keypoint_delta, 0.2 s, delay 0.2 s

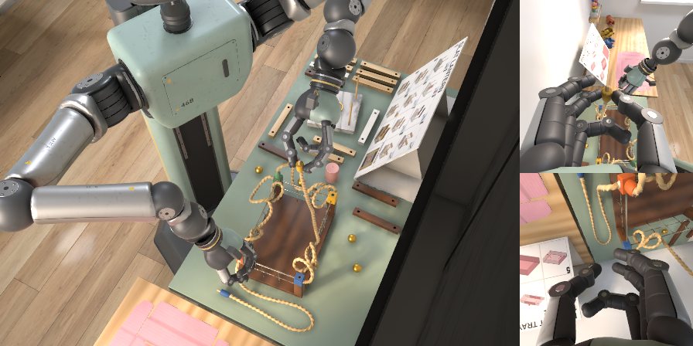R -102 1211 483, 44 89 -12, 51 -13 85, 15, tips 0 -16 145, 23 19 147, 0 16 147, -23 -21 97. L 28 943 604, -32 55 -77, -91 6 42, 11, tips 0 16 145, 23 -25 146, 0 -13 148, -23 22 97. Base. Camera 1442, -5 85 52, 100 6 0

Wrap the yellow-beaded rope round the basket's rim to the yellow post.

R500500500t500500500i500501500m500500499r500500501 L516497511510501497490503507t500494498i500500500m500507497r500500501 B500500500
